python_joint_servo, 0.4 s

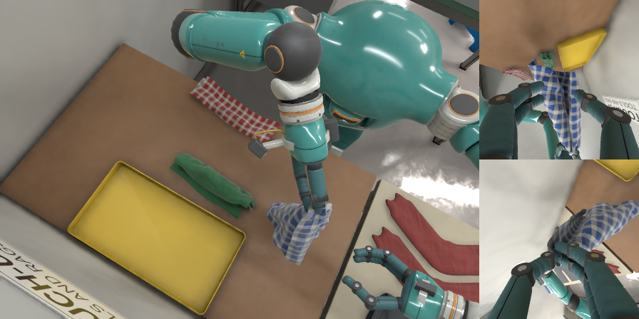R joints 142 62 -53 90 102 -80 -147, 549 -19 1201, 47 59 -66, -59 -34 -73, 0, tips 0 -4 146, 12 2 146, -12 4 147. L joints 118 82 -68 85 -28 67 6, 575 144 1033, 3 -88 -48, 93 -14 33, 45, tips 0 32 146, 12 -30 147, -12 -31 147. Torso joints 312. Base. Camera 700 -109 1669, -31 -10 -95, -49 87 7
right.servo_j([2.485, 1.084, -0.926, 1.567, 1.777, -1.399, -2.559])
right.gripper.move(0.000)
right.move_thumb(0.000, -0.004, 0.146)
right.move_index(0.012, 0.002, 0.146)
right.move_middle(-0.012, 0.004, 0.147)
left.servo_j([2.055, 1.435, -1.184, 1.481, -0.484, 1.177, 0.109])
left.gripper.move(0.045)
left.move_thumb(0.000, 0.032, 0.146)
left.move_index(0.012, -0.030, 0.147)
left.move_middle(-0.012, -0.031, 0.147)
torso.move(0.312)
base.move(0.000, 0.000, 0.000)

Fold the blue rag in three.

right.servo_j([2.417, 1.089, -0.838, 1.518, 1.915, -1.424, -2.800])
right.gripper.move(0.001)
right.move_thumb(0.000, 0.023, 0.128)
right.move_index(0.012, -0.017, 0.135)
right.move_middle(-0.012, -0.017, 0.136)
left.servo_j([2.051, 1.343, -1.183, 1.362, -0.431, 1.267, 0.111])
left.move_middle(-0.012, -0.030, 0.146)
